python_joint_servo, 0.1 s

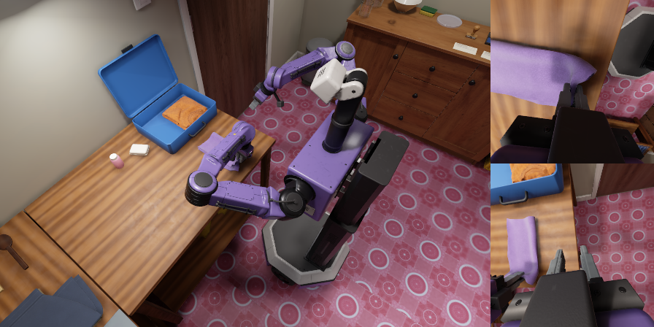R joints 120 53 79 125 -65 -91 96, 480 -138 164, 46 9 -88, 8 -99 -6, 31. L joints 114 37 68 124 -60 -86 16, 403 81 39, 13 -1 -99, -99 5 -13, 10. Torso joints 606. Base. Camera -75 630 1085, 35 -43 -83, -80 -60 -3
right.servo_j([2.089, 0.931, 1.374, 2.176, -1.140, -1.591, 1.672])
right.gripper.move(0.031)
left.servo_j([1.990, 0.643, 1.189, 2.164, -1.050, -1.505, 0.278])
left.gripper.move(0.010)
torso.move(0.606)
base.move(0.000, 0.000, 0.000)

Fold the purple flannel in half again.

right.servo_j([2.090, 0.931, 1.374, 2.175, -1.139, -1.591, 1.671])
left.servo_j([2.024, 0.634, 1.218, 2.085, -0.924, -1.560, 0.219])
left.gripper.move(0.005)
